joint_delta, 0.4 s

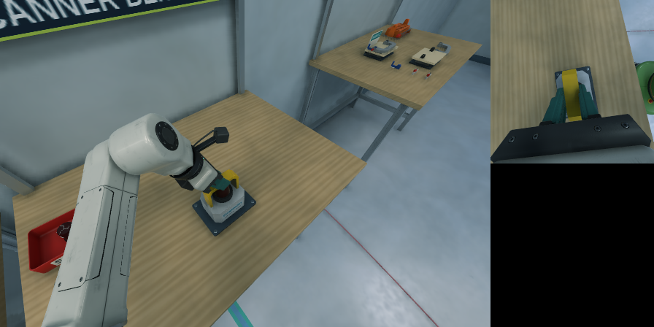R joints -74 65 82 95 -89 -85 -122, 786 98 990, 12 -46 -88, -97 -25 0, 27. Torso joints 477. Base. Head -26 51. Camera 510 161 1393, 57 -28 -78, -45 -90 0

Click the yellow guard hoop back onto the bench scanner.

R501501497502499498497513 B500500500 E500500
